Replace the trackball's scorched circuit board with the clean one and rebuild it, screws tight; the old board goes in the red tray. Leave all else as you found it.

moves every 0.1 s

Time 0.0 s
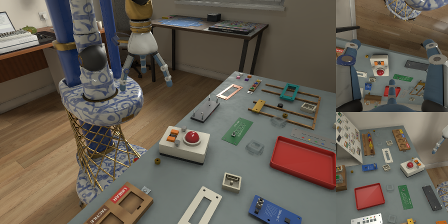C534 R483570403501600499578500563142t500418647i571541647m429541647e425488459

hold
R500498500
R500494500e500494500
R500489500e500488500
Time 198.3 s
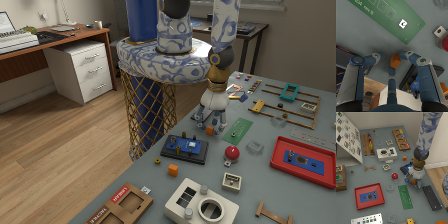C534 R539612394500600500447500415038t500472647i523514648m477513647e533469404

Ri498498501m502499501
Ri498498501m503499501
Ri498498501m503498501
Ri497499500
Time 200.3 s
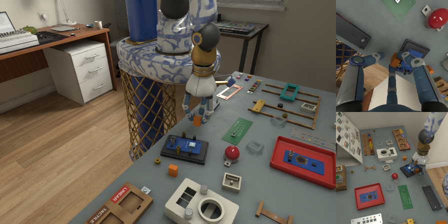C534 R523597388500600500458500409031t500473647i519510651m482511651e512457411

R457500483500490500500e460504496
R460500485500491500500e465504499
R469500488500493500500e473503500
R478500492500495500500e482503501
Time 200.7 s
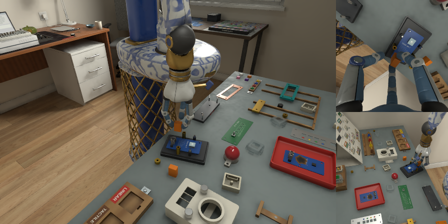C534 R508597382500600500469500405031t500473647i519510651m482511651e496458409

R489499495500497500500e492501501
Re498500500
hold
hold
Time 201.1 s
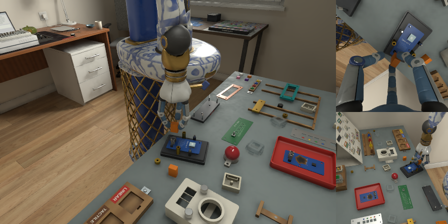C534 R506597381500600500471500404031t500473647i519510651m482511651e494459410

R500507499502502499500
R499514499503503497500
R499517499503503497500
R499515500
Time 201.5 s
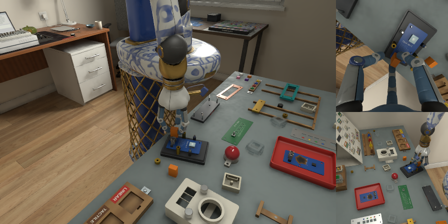C534 R506602381503600504467505406031t500473647i519510651m482511651e491463406

R500512500
R500508500
R500504500
R500501500
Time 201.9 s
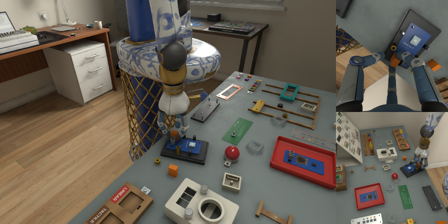C534 R506605381503600504467505406031t500473647i519510651m482511651e491466403

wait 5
Ri498500500m501500500
Ri501500500m499500500
Rt500499500i501501500m499501500
Rt500498500i502501500m498501500
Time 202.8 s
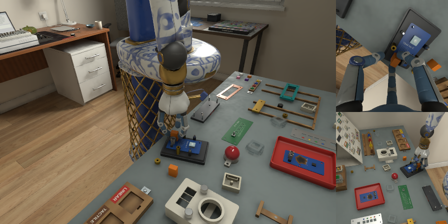C534 R506605381503600504467504406032t500472647i520511651m481511651e492466403

Rt500497500i502502500m498502500
Rt500495500i503502499m496502499
Rt500494500i506504497m494504497
Rt500496500i505504496
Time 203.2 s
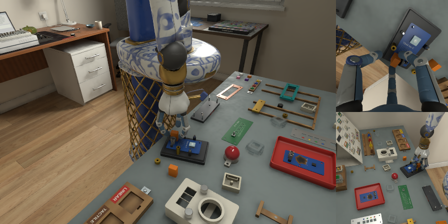C534 R506605381503600504467504406042t500466647i524513649m477514649e492466403

Rt500500499i503502497m497502497
Rt500503500i500500498m499500498
R500492500t500504500m501499499
R500480500500499500500t500505501
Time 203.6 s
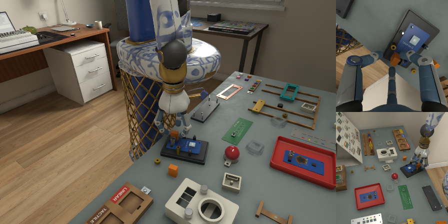C534 R506603381503600503467504406043t500469646i525514647m475514647e491465403

R500477495499487500500t500504500i499500500
R499483488499471499500
R498492482499458499500
R497498480499452499500e475512498
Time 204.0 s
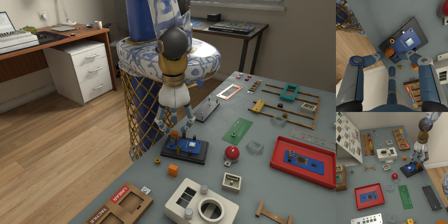C534 R505597375502600503513503401040t500472647i524514647m476514647e486462408

R498501480498449498500
R497502479498449498500
R498502479498449499500
R498502479499449499500
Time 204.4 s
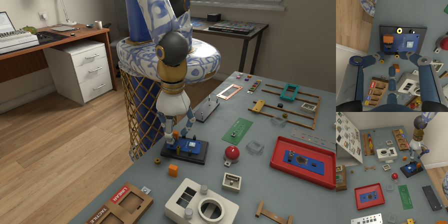C534 R504597368502600502570500429040t500472647i524514647m476514647e476469406

R498502479499449499500
R497502479498449499500e480521494
R498502479498448499500e481521495
R498502480499449499500e484521495
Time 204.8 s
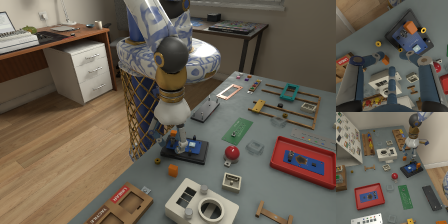C534 R503598358501600502600499505040t500472647i524514647m476514647e468478403

R498502480499449500500e487521494
R498502479498449500500e489521494
R498504479499449500500e491522493
R498507480499450500500e493523492
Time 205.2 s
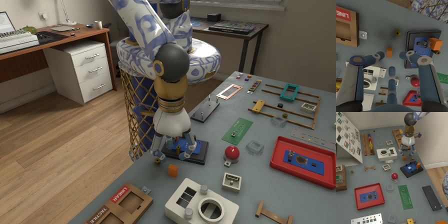C534 R503599350500600501577499564040t500472647i524514647m476514647e463487400

R499512484499459500500e495522492
R499518491499474500500
R500516496499488500500
hold
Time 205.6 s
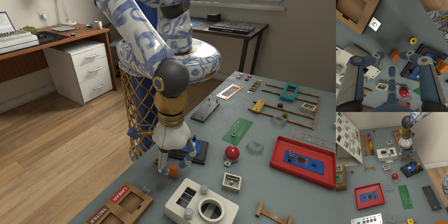C534 R502605345500600500544500590040t500472647i524514647m476514647e461495397

hold
hold
R500506500
R500513500
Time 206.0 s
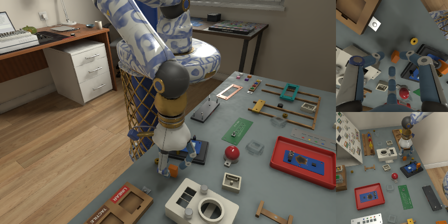C534 R502607345500600500543500590040t500472647i524514647m476514647e462496397

R500515500
R500511500
R500506500
hold
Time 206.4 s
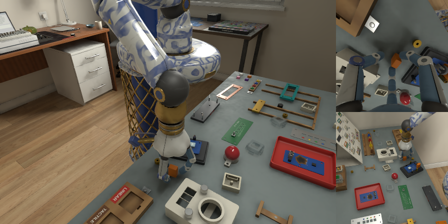C534 R502612345500600500544500590040t500472647i524514647m476514647e462499395

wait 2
Ri498498501m502499501
hold
Ri498498501m502498501
Ri497499501m502498501
Rm503499500
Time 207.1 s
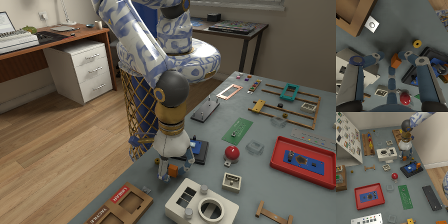C534 R502612345500600500544500590036t500472646i521512648m478512648e462499395

Ri497499500m503499500
Ri498498500m503499500
Ri498498500
Ri497498500m502498500
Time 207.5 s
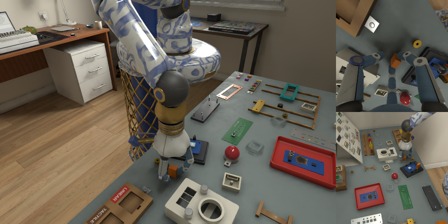C534 R502612345500600500544500590032t500472646i519511649m481511648e462499395

Rm502498500
Ri497500500
Ri497500500m503499500
R500499500i496500500
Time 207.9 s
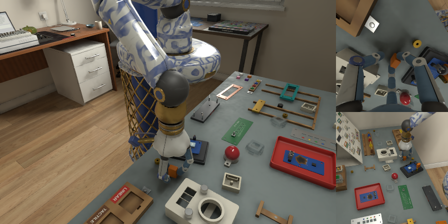C534 R502611345500600500544500590031t500472646i518510649m481510649e462499395

R500494500i496501500
R500488500i496501500
R500482500
R500479501
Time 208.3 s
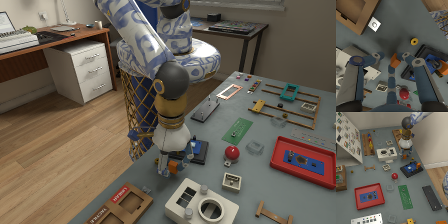C534 R502606345500600500544501590031t500472646i518512650m481510649e462496397

R500478503e496489508
R500479507501499500500e494488510
R500482520501496500500
R500487533500493500500
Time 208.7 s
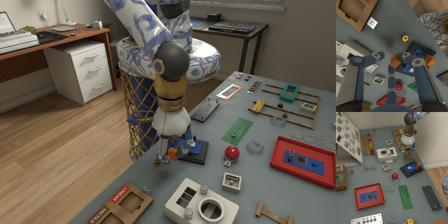C534 R502598351499600500540500592031t500472646i518512650m481510649e460489401

R501493540500492500500
R501497540501492500500
R500499531501493500500
R500500522501496499500
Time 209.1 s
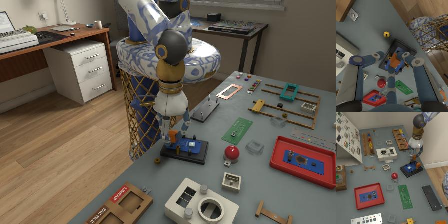C534 R502597365499600499531501595031t500472646i518512650m481510649e458481408

R500500511501498499500
R500500504
hold
hold
R500507500499497502500
